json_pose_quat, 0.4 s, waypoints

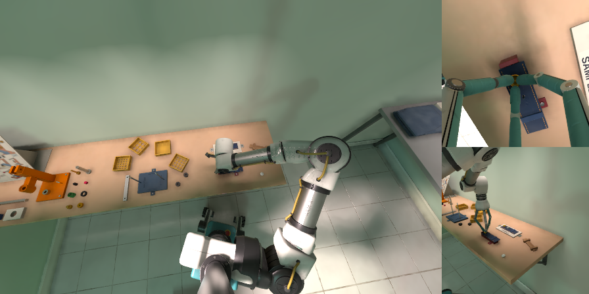R 433 64 52, 0 1 -100, 86 -51 -1, 6, tips 0 -9 199, 7 4 200, -9 5 199. Base. Camera 149 10 954, 42 10 -90, 22 -98 0
{"arm": {"position": [0.433, 0.064, 0.052], "rotation": [0.003, -0.868, -0.496, 0.001], "gripper": 0.006, "thumb": [0.000, -0.009, 0.199], "index": [0.007, 0.004, 0.200], "middle": [-0.009, 0.005, 0.199]}, "base": [0.000, 0.000, 0.000]}

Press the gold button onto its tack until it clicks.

{"arm": {"position": [0.433, 0.063, 0.046], "gripper": 0.000, "thumb": [0.000, -0.004, 0.199], "index": [0.002, 0.002, 0.200], "middle": [-0.004, 0.002, 0.199]}}
